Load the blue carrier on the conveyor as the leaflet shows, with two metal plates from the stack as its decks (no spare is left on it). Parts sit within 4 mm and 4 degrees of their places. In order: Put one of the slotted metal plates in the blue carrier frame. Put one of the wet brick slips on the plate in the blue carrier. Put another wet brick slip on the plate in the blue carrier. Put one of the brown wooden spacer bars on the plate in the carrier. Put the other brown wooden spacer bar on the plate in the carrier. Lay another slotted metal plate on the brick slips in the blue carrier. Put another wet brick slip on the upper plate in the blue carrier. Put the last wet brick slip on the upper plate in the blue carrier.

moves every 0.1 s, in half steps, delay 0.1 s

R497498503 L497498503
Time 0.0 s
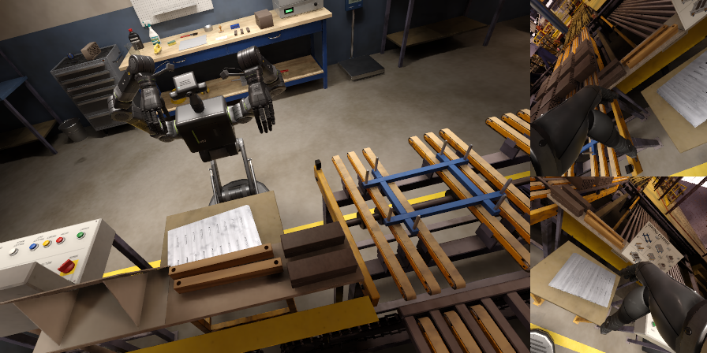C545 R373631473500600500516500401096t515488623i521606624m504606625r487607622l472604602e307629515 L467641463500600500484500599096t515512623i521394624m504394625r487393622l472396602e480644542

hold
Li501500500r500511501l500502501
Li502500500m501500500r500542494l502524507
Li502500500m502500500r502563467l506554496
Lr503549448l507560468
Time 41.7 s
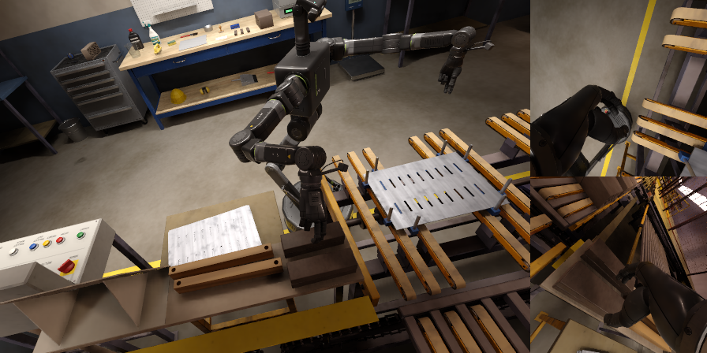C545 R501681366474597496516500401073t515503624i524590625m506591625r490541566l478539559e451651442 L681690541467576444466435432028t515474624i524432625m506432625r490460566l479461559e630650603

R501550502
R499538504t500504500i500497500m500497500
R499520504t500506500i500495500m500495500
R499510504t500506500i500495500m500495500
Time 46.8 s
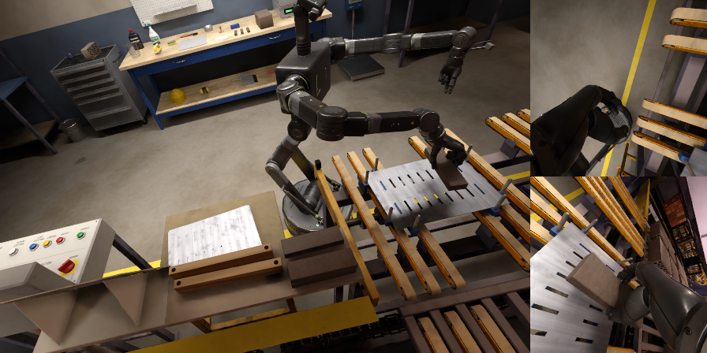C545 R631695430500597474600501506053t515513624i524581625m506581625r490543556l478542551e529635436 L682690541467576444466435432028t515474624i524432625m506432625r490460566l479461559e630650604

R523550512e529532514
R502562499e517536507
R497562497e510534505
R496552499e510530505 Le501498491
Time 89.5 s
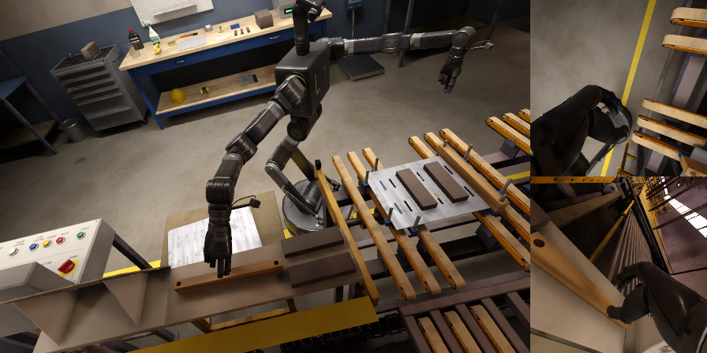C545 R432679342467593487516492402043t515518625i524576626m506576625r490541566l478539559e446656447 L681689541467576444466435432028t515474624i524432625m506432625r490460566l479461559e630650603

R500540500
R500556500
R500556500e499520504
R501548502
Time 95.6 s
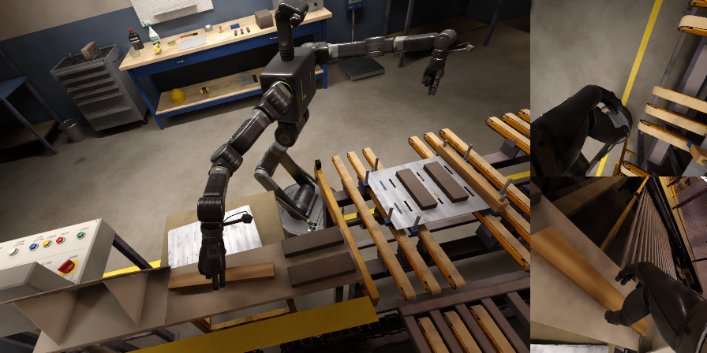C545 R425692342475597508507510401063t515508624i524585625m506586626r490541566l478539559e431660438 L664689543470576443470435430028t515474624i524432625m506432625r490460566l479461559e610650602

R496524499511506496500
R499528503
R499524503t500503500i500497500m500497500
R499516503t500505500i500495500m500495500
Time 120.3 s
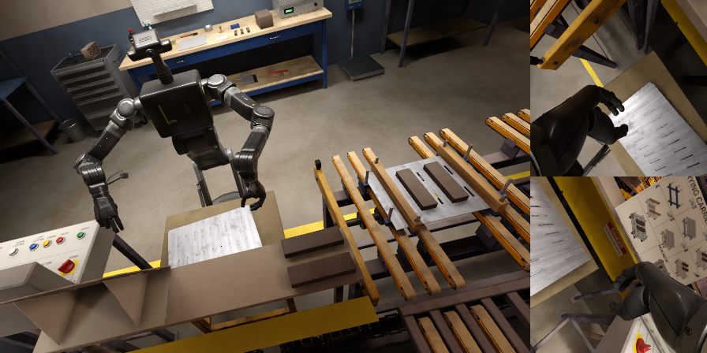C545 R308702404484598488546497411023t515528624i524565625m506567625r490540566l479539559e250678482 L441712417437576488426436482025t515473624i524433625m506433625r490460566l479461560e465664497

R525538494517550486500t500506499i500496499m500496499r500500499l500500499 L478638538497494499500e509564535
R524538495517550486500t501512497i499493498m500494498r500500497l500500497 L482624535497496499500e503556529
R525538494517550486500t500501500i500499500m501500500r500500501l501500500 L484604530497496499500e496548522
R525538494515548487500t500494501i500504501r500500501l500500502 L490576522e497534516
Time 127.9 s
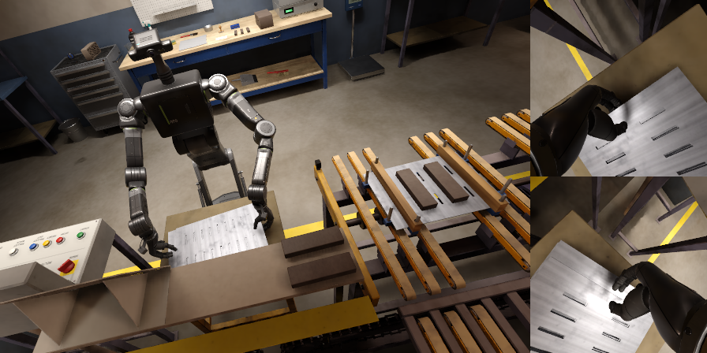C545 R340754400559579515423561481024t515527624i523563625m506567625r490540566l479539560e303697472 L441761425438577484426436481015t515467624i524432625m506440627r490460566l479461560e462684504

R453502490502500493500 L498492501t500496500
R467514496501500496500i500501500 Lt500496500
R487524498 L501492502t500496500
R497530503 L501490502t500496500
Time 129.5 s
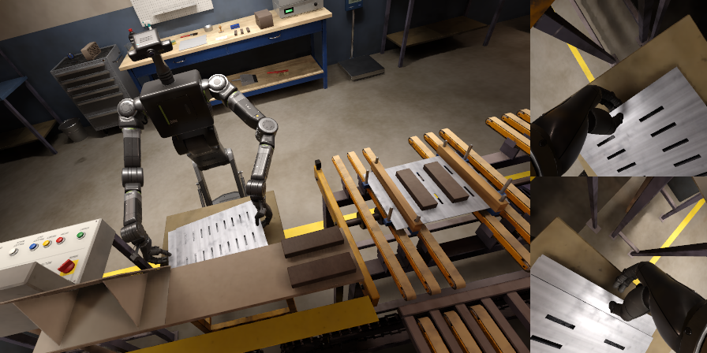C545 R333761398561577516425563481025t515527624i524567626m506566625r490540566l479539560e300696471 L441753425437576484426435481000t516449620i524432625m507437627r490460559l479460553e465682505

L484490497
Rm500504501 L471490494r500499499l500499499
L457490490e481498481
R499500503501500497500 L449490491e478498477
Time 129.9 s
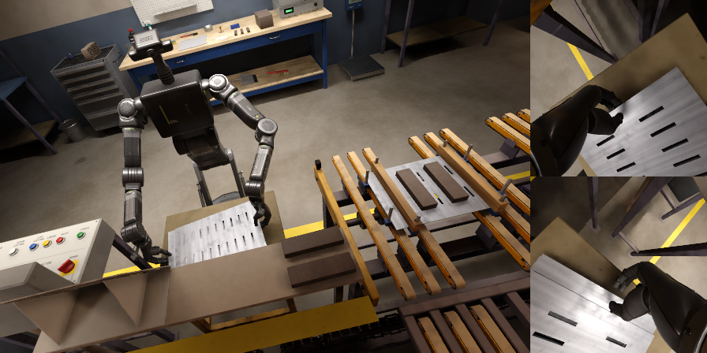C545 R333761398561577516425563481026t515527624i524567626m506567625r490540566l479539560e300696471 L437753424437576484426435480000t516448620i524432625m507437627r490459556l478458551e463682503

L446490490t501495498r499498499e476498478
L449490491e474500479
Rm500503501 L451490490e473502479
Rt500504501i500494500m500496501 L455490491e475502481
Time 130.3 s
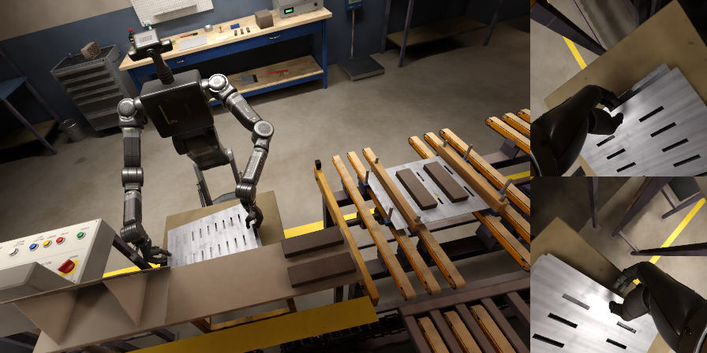C545 R333761398562577516425564481026t515527624i524567626m506567625r490540566l479539560e300695471 L429753422437576484426435481000t516448620i524432625m507437627r490457556l478458551e460682501

Rt500504500m500496500 L460492494e478500482
Rt500505500i500499500m500495500 L472492496e483500486
R501494504t500506500m500495500 Le489498491
Rm500495500
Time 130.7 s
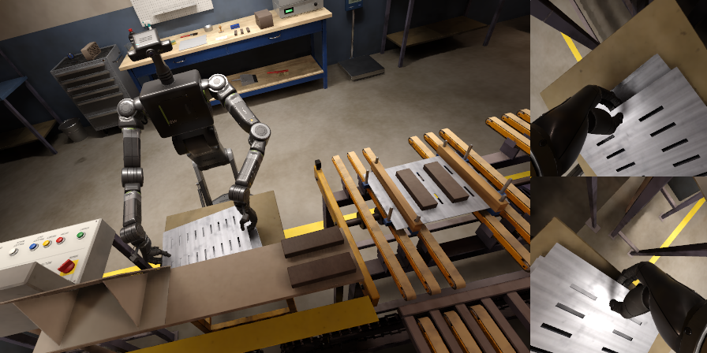C545 R332761397562577516425564482018t515531624i524566626m506562625r490540566l479539560e300695471 L423753421438577484426436480000t516448620i524431625m507436627r490457556l478458551e456683498

R504492505t500505500m500499500
R503492503t500505500 Lt501497499m499516492
R503490503t500505500
R503490503t500504499i499495499m500495498
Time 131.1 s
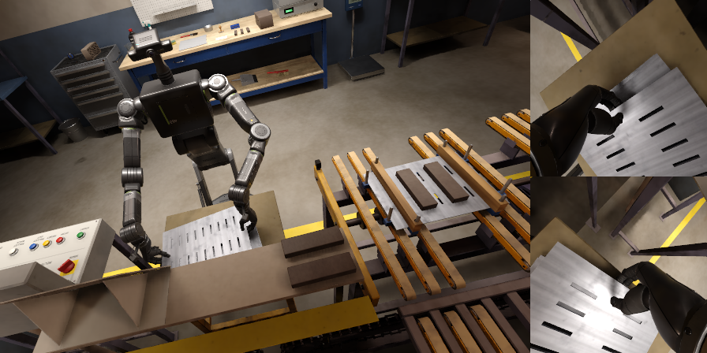C545 R332761398562577516425564482014t515537625i524568626m506563626r490540566l479539560e299696471 L423753421438576484426436480000t516448620i524432625m507436627r490457556l478458551e456683498

R503490503t501510496i499490498m499490496r500500498l500500498
R505488503t502517492i498486496m499486494r500500497l501500497
R505488503t502517493i498485496m499486494r500500497
Rt502514494i498484496m499486494r500500497l501501497 L492490502
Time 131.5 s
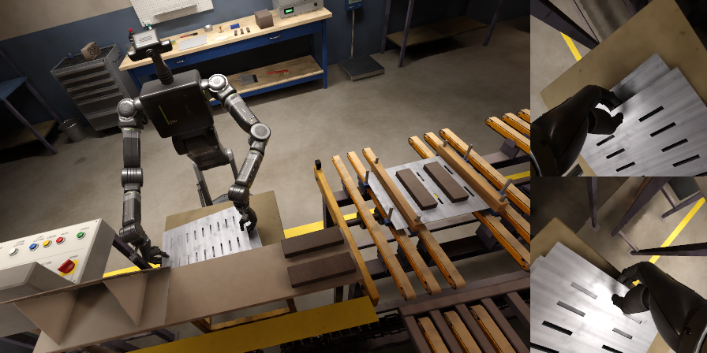C545 R332761398562577517426564482008t515542623i524568626m506562626r490540564l479539557e299696471 L423753421438577484426436480000t516448620i524432625m507436627r490457556l478458551e456683498

Rr500500497
Rr500500497l500500498
R505486503r500500497l500500498 L492488502
R507472502 L492482502
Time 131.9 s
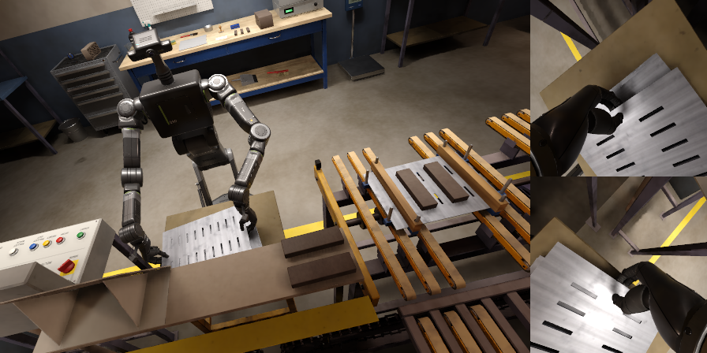C545 R332761398563576517426565482007t515542623i524568626m506562626r490540560l479540554e299696471 L423753421438577484426436480000t516448620i524432625m507436627r490457556l478458551e456683498

R507454502t502512495m500486493r500501498l500501498 L492472502
R509432501i498486496m500485493r500501498l500501498e486492494 L494460502
R509418503t502510496i498484495m499486493 L495448504
R513394507496500501500 L499424504499502498500
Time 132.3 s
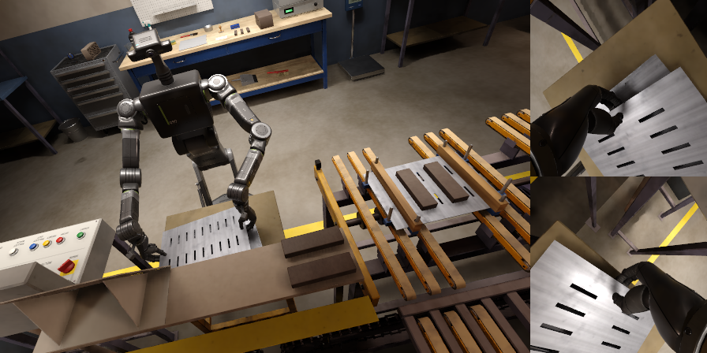C545 R332754398562576516426565482006t515544622i524567625m507563627r491541557l478541552e297696472 L423750420438576484426436480000t516448620i524432625m507435628r490457556l478458551e457682499

R518370509i498486496r499501499l500501499 L504398505499504498500t501498500e520458492
R520360510498502501500 L508380504e522450489
R521364512t502508497m499483492r499502499 L509378503500506500500e520448490
R519370515498502501500 L508378504e515450487
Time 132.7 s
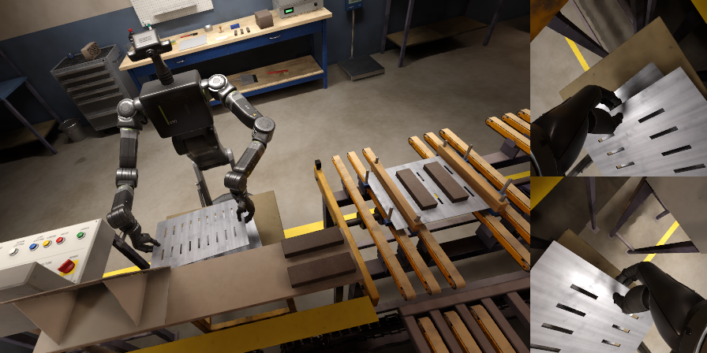C545 R333734400562577515425564483005t515545622i524566625m506563627r490542556l478542551e293694471 L425732421438576484426436482000t515448620i525431625m507434628r490457556l478458551e462676499

R519370515498502501500e502460472 L508380504501506497500e510448486
R517370516497502499500e485440465 L506378506e510448484
R517370514e462416458 L506378506501506497500e503446484
R516376516498500501500e455402457 L504384507t502499499i498514496e502448485
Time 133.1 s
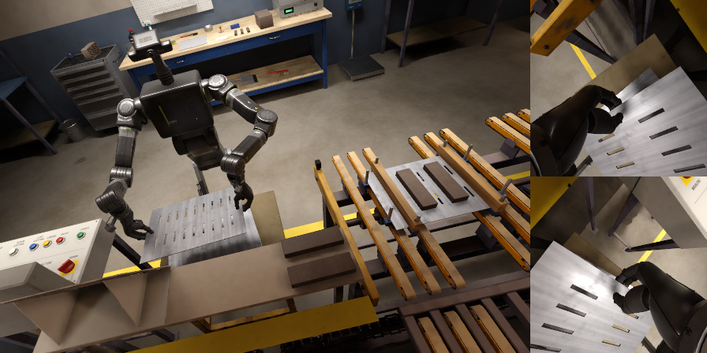C545 R336710402563576513425564485004t514545622i524566625m506563627r490543556l478542551e289685465 L428708421437576486425435484001t515448620i525430626m507434628r490457556l478458551e467664498

R516384516500502500500t503507497m499482491e463400461 L504390505e497450484
R512406513m500483492e478420471 L502414506501504497500e493458485
R511432509m500485492e492444482 L499440504e492472488
R509458508t503507498m499483492e503468489 L495466504e493486490
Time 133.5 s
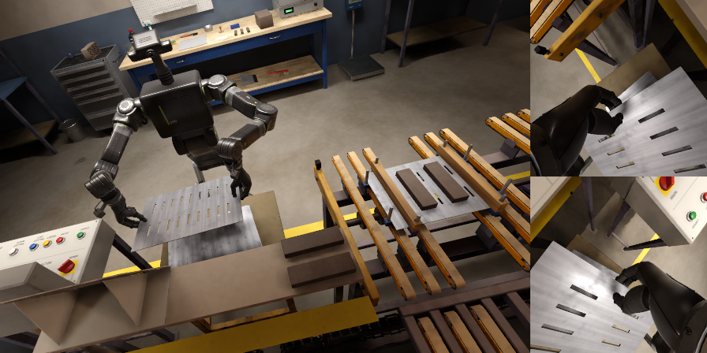C545 R338695404563576512425565487005t515545622i524565625m507563627r490543556l478542551e283673461 L430693422437576487425436485001t515449620i525431625m507434628r490457556l478458551e468658497

Rm498483491 Le491492492
Rm499484492
hold
L493490504
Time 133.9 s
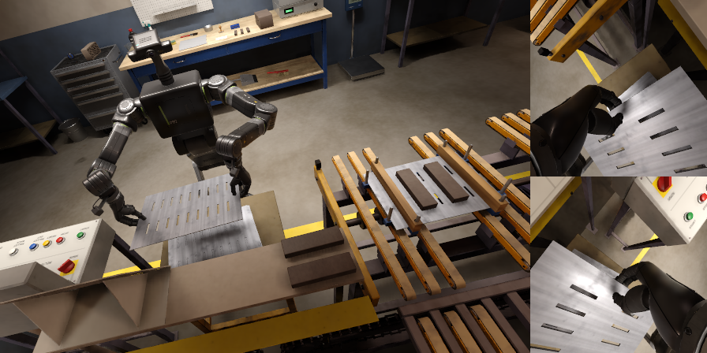C545 R338693404564576513425565487004t515545622i525565625m507563627r490543556l478542551e282670460 L430692422437577487425436485001t515448620i525431625m507434628r490457556l478458551e468657497

Lt503499500m498519491 B500501500
B500504500
B500508500
B501512500
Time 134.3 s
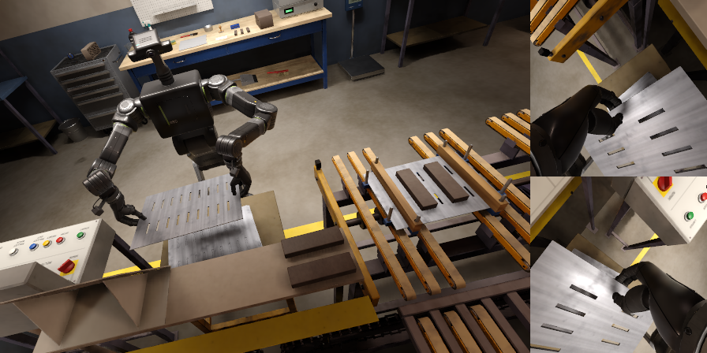C545 R338693404564576513425565487004t515545622i525565625m508563627r490543556l478542551e282670460 L431691422437577487425436485001t515449620i524431625m506434628r490457556l478458551e468657497

Rt502505498m498482491 L497490505500502500500 B501516499
B501520499
Rm498484492 B501524499
B502528499
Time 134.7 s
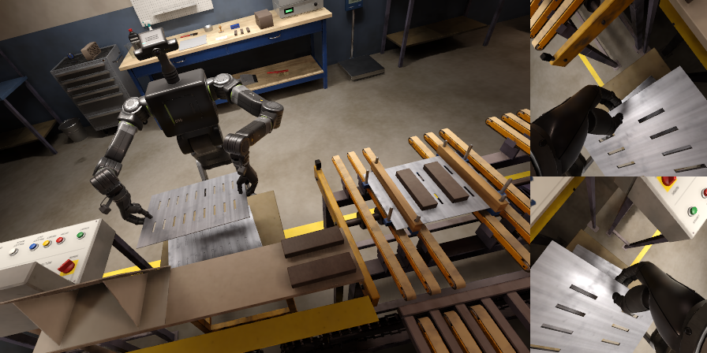C545 R347693406564576513425565487004t515545622i525565625m507563627r490543556l478542551e291670462 L439691423437576488425435485001t515449620i524432625m506434628r490457556l478458551e477657498

Rm498482490 B502533499
B502536499
Rm498483491 B502539499
B502542499
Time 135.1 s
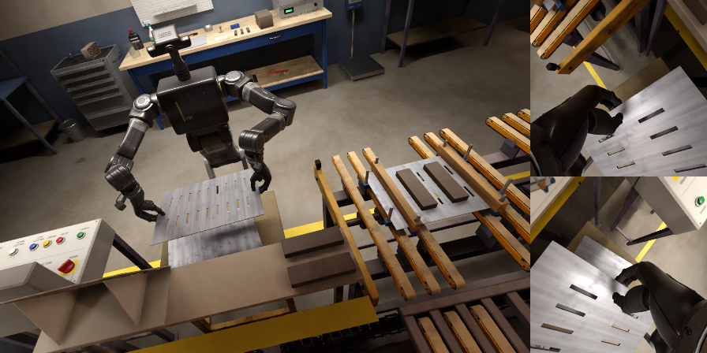C545 R359693407564576513425565487004t515545622i525565625m507563626r490543556l478542551e302670463 L452691424436576488425435486001t515449620i524432625m506434628r490457556l478458551e488657499

B502546499
B502549499
Lt504499500m499519490 B503552499
B503554498
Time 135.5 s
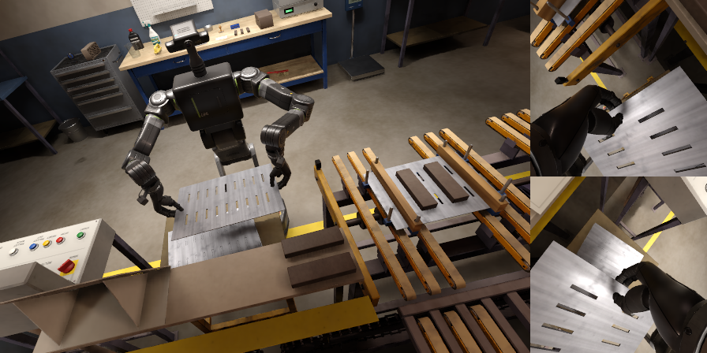C545 R379693410564576512425565487004t515545622i524565625m506563626r490543556l478542551e321670466 L471691427436576488425435486001t515449620i524432625m506434628r490457556l478458551e508657502

R509482503 B503557498
B503560498
Rt503505498i497486496m499482490 B503561498
B503563498
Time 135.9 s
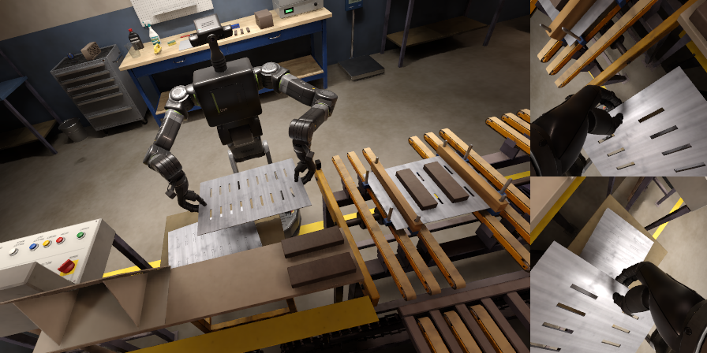C545 R403693414564576512425565488004t515545622i524565625m506563626r490543556l478542551e345670470 L496691430436576489425435486001t515449620i524431625m506435627r490457556l478458551e531657504

B503565498
B503567498
B504567498
B504569498
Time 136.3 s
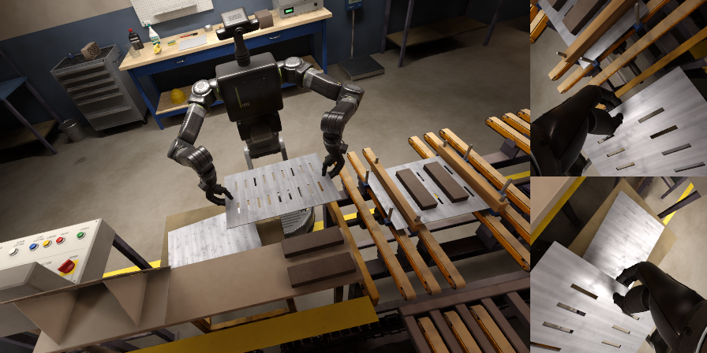C545 R430693418564576512425565488004t515545622i523565625m506562626r490543556l478542551e372670474 L523691433436576489425435487001t515449620i524431625m506435627r490457556l478458551e559657507

B504569498
B503570498
B503569498
B503569498
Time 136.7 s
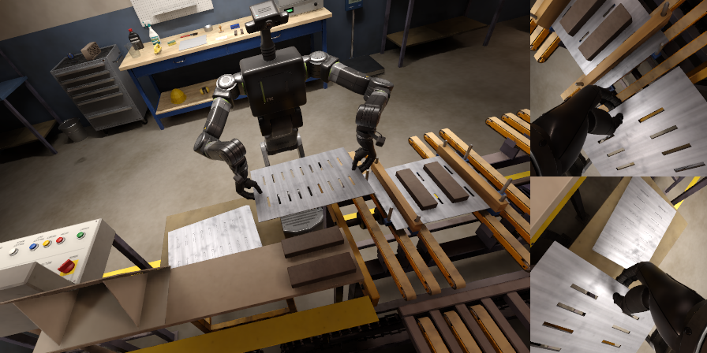C545 R459693421564576511425565489004t515545622i523565625m506562626r490543556l478542551e401670478 L552692436436576489425435487001t515449620i524431625m506435627r490457556l478458551e588657510

B504569498
B504567498
B504567498
Li498513497m499520490 B503565498
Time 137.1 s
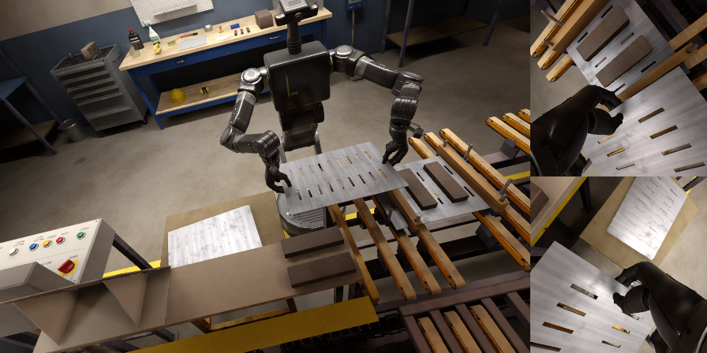C545 R488693425564576511425565489004t515545622i523565625m506562626r490543556l478542551e431670482 L581691439436576490425435488001t515449620i524431625m506435627r490457556l478458551e618657513

B503564498
B503563498
B503562498
B503559499
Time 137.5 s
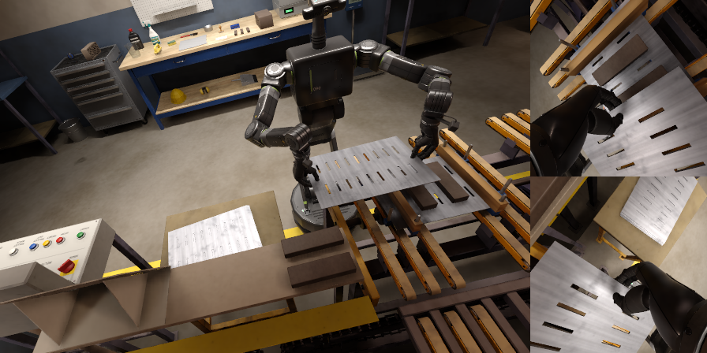C545 R518693428564576510425565490004t515545622i523565625m506562626r490543556l478542551e464670486 L611691442436576490425435488001t515449620i524431625m506435627r490457556l478458551e652657516

B503558499
B503555498
B503551498
B503548499
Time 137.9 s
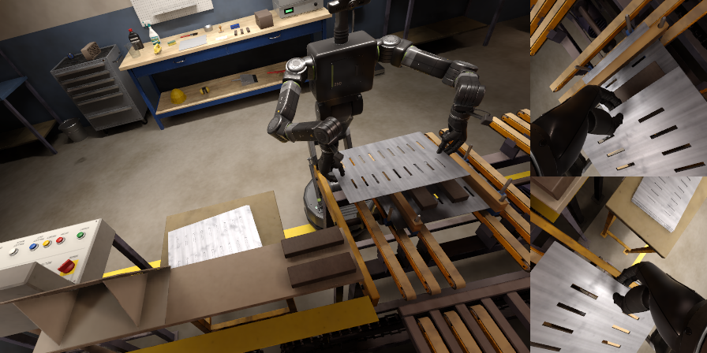C545 R539693430564576510424565490004t515545622i523565625m506562626r490543556l478542551e483670488 L632692444436576490425435489001t515449620i524431625m506435627r490457556l478458551e670657517

B502546499
B502543498
B502539499
B502536499
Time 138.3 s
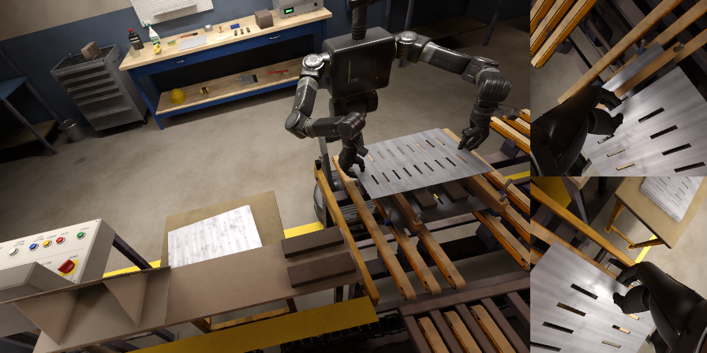C545 R558693433564576510424565490004t515545622i523565625m506562626r490543556l478542551e502670491 L651691445436576491425435489001t515449620i524431625m506435627r490457556l478458551e690657519

L490490503 B502533499
B501528499
B501524500
B501520499
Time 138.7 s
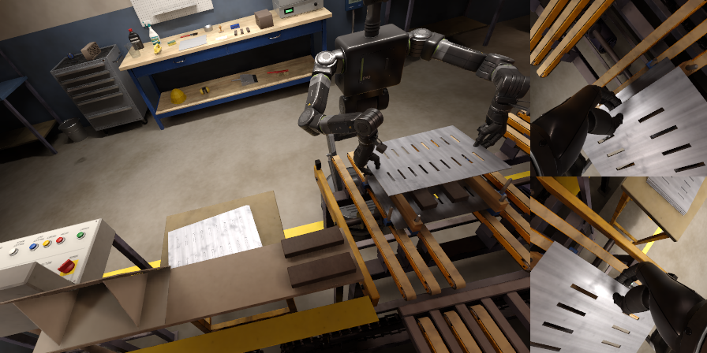C545 R571693434564576510424565490004t515545622i523565625m506562626r490543556l478542551e516670492 L664692446436576491425435489001t515449620i524431625m506435627r490457556l478458551e704657520

B501516499
B500512499
B500508500
B500504500
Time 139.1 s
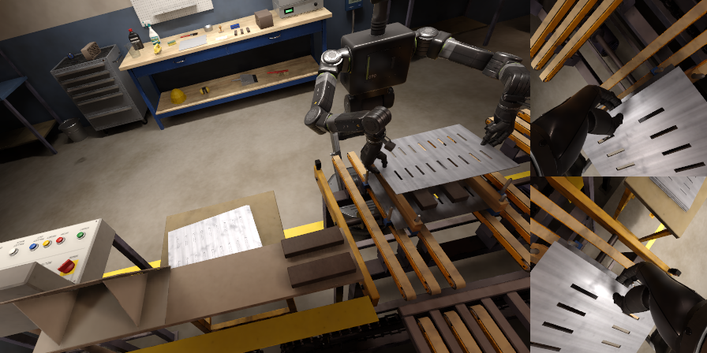C545 R577693434564576510424565491004t515545622i523565625m506562626r490543556l478542551e523670493 L670692447436576491425435489001t515449620i524431625m506435627r490457556l478458551e711657520

hold
hold
R505490494499500503500 L491496497501500497500
R508496485501498502500e519476486 L494504487504500499500
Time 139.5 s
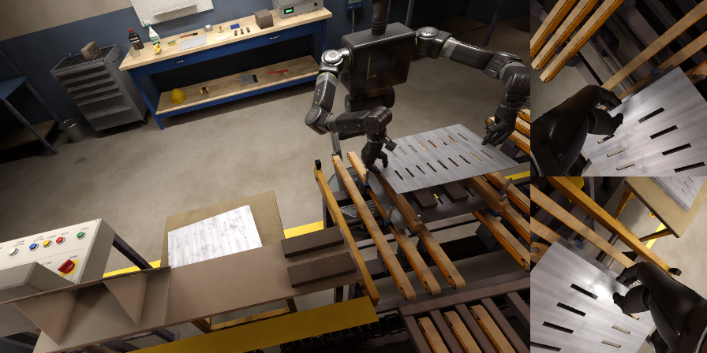C545 R577693435564576510424565491004t515545622i523565625m506562626r490543556l478542551e524670493 L670691447436576491425435489001t515449620i524431625m506435627r490457556l478458551e712657520

R510506472503498503500e526466481 L497516476506500500500
R511512463505496503500e535456477 L497522470509500501500
R512516457508498504500e549452474 L496526466508498500500
R510514457507498502500t503512494i499489497m500487494e555456476 L495524464508498500500
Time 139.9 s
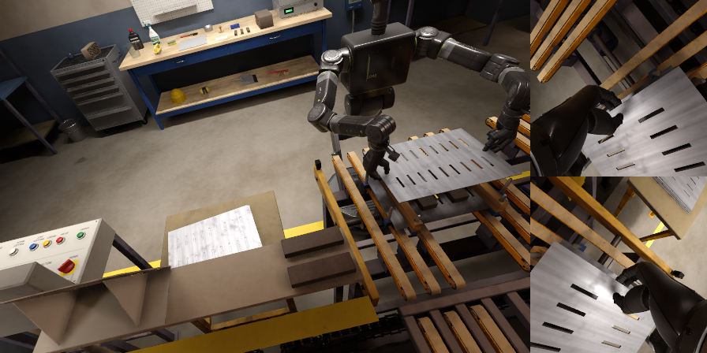C545 R578698428563576514424564493005t515545622i523565625m506562626r490543556l478542551e527666491 L671697442435576494425435485001t516449620i524431625m506435627r490457556l478458551e707657517

R508508466505498503500 L495518470508498500500
R508500479 L494510481
R508490491499498503500t502509497i498487497m498485494 L494500495
L495494504
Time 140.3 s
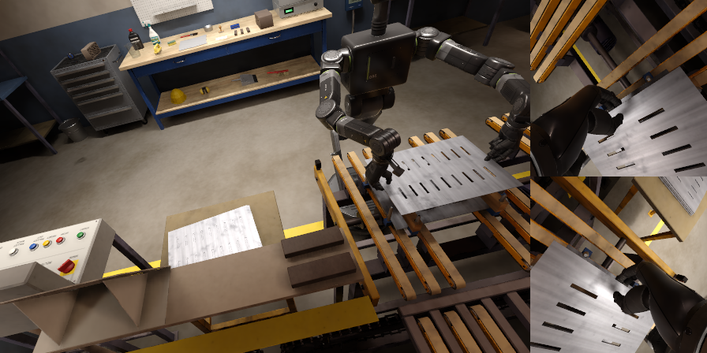C545 R578703421562576517423564495004t515547620i524567625m507564627r490543556l478542551e535661488 L671702435434575496426435482001t516449620i524432625m506435627r490457556l478458551e699657512

hold
Rm500483492
hold
R508484504 L495494506502502499500
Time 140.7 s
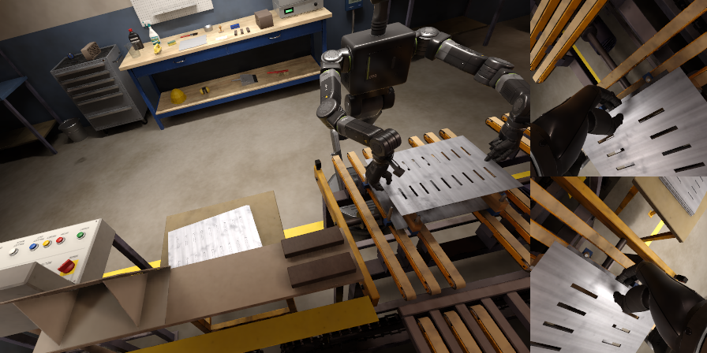C545 R578703421562576517423564495004t515547621i524568625m507564627r490543556l478542551e536660488 L671702436435576496426435482001t516450620i524432625m506435627r490457556l478458551e699657512

R508488504501498502500 L495498506504502499500
R508492506503498503500 L494502508504500501500
R507494508 L495506510504500501500
R509498508 L497510509
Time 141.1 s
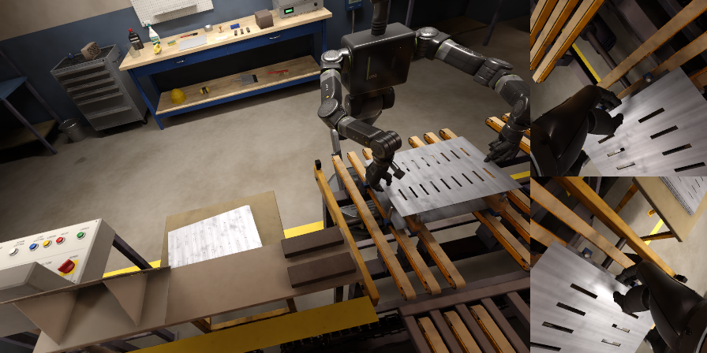C545 R578705421562576519423564496004t515547621i524568626m508564627r490543556l478542551e538660488 L671704436434575497427435481001t516449620i524432625m506435627r490457556l478458551e698657511

R506504506 L496512508
R506508505 L494516506
R506510505 L493516504
R506510505 L494518506
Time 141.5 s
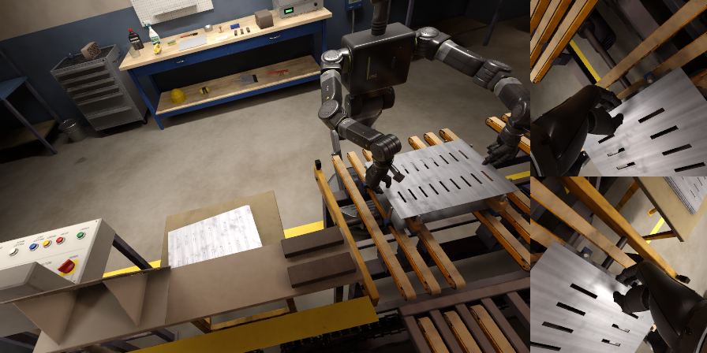C545 R578709422562576519423563496004t516547621i524568626m508564627r490543556l478542551e538662488 L671708436433575498427434480001t516450620i524432625m506435627r490457556l478458551e698659512

R508510504 L495516506
R508508506 L495516506
R508506506 L495514506
R506500505t501503498i499492498m499491496 L492516507t501499500i499507499m500510496
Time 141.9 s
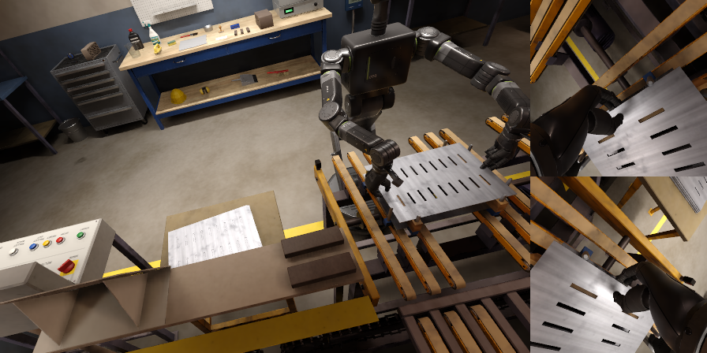C545 R578714422562576519423563496004t516547621i524568626m508564627r490543556l478542551e538664488 L671713436433575498427434480001t516450620i524432625m506435627r490457556l478458551e697662512

Rt501500500i500500501m500499500 Lt500499500i500500501m500501500
Rt500499500i500501500m500501500 Lt500501500i500499500m500499500
Rt500498501i500501500m500501500 Lt500502500i500499499m499499499
R505496503t500497500i499500499m500501499 Lt500503500i500499499m499499499
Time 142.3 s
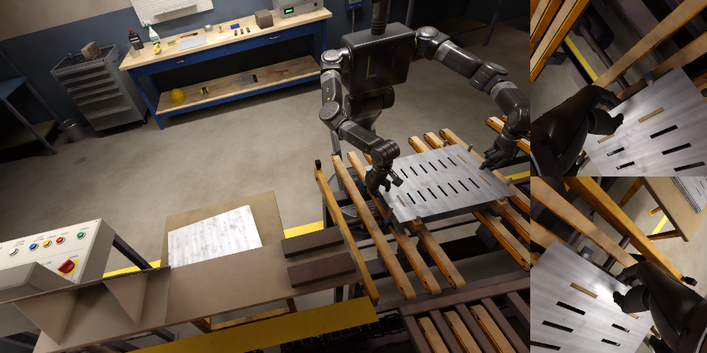C545 R579714422561577519423563495008t516546621i525571626m508566627r490543556l478542551e539664488 L671714436434575497427434481005t515451620i524429626m506433628r490457556l478458551e696662511

Rt500497500i499501499m500502499 Lt500503501i500498500m500498500
Rt499484502i499505500m499505499r500500503l500499503 Lt500517503i499494500m500495499r500502504l501502502
Rt499484503i499505500m499503499r500499504 Lt500523503i499494500m500498498r500501504l500501503
Rt500486503m499501499r500498507l501498506 Lt500523503i500497500r500502507l501502505
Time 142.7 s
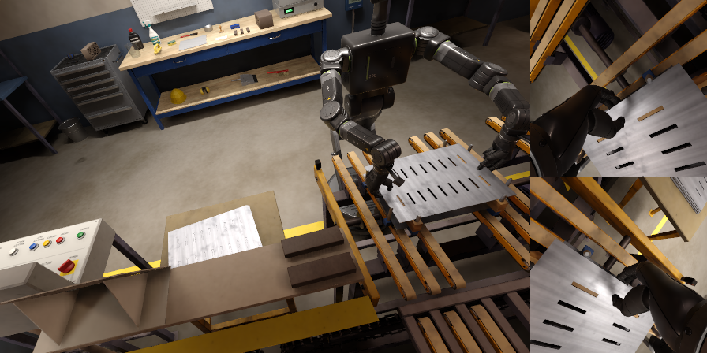C545 R579714422561577519422563495021t515536622i524574626m507570626r490542558l478541552e540664488 L670714436434575498427435481019t515461622i524425625m506430627r490458558l478459552e696662511

Rt500493501i500499499m499498499l500499503 Lt500510501i500502500m500502499l500501503
Ri500497500r500501503l500500503 Lt500501501i500504500r500500503l500500503
Rt500498500i500496500r500500502l500500502 Lt500498500i500504500r500500502l500500502
Ri500495500r500500502 Li500504500r500500502
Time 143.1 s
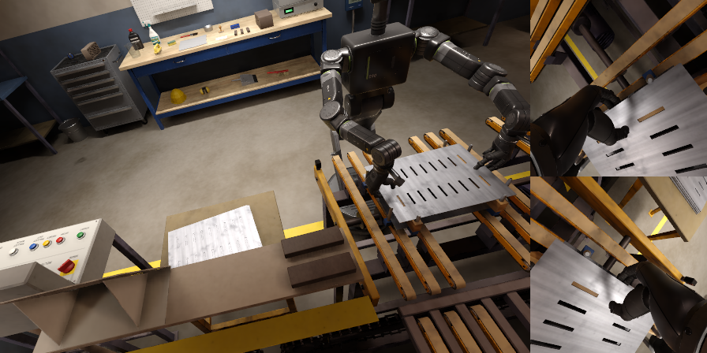C545 R579714422561577519422563495030t515526624i523573625m506569625r490541564l478540557e540664488 L670715436434575498427435480031t515475624i524427625m506431625r490459564l478460557e696663511

Li500504500l501500501
Ri500496500m500499500r500499501l501500501 Li500504500r500500502l501500501
Rm500498500
Ri500496500 Ll500501501
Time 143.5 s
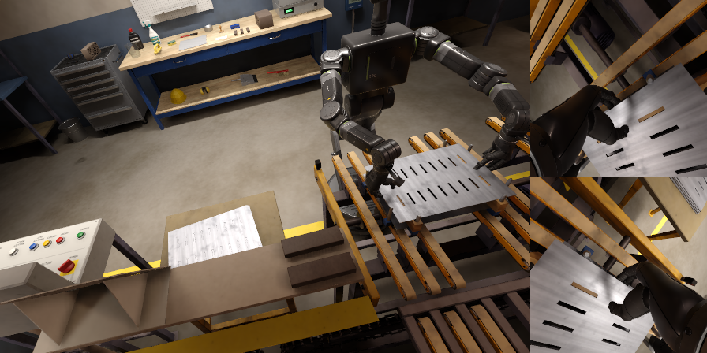C545 R579714422561577519422563495029t515526624i524571626m506569626r490540566l479540559e540664488 L670715436434575498427435480028t515475624i524431625m506431625r490459566l479460559e696663511

Rl500499501 L501496504
Ri500496499 L503496503
Ri500496499
Ri500496499 L501498504
Rm500500499
Ri500496500
R499494503 L503496503
R490494501 L512496505
